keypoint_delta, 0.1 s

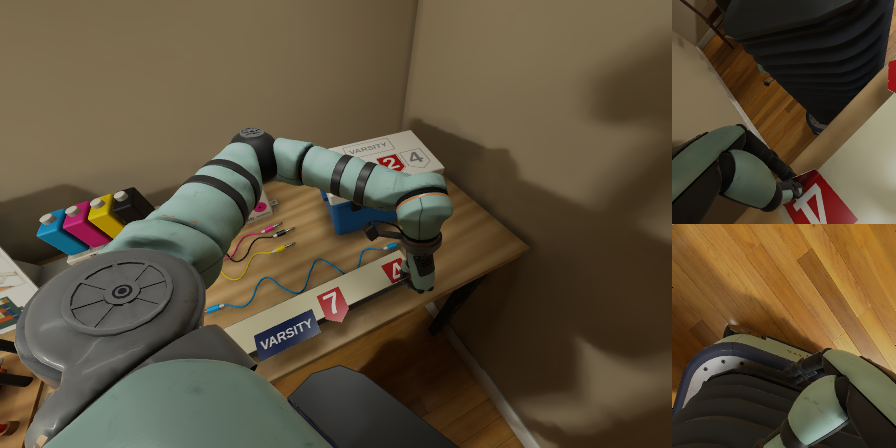R 167 944 -211, -46 45 76, 14 89 -44, 81, tips 13 -10 103, 18 89 104, 3 90 105. L 103 473 231, -16 93 34, -38 -38 84, 0, tips 13 -33 104, 15 -41 105, 5 -37 56. Base. Head 36 44. Camera 1347, -7 77 63, 100 8 0

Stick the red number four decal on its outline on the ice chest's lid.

R500500500500500500500500500t500500500i500500500m500500500 L500498500t501492498i501508497m500500499 B500500500
